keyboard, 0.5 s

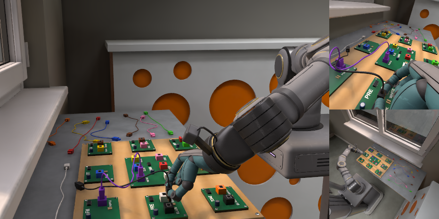R 5 281 581, -55 83 -7, -15 -2 99, 3, tips 15 27 90, 15 49 92, 5 38 53. Base. Camera 1133, 0 22 98, 100 1 0

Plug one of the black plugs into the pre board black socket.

> a1 f5 q2 j3 x3
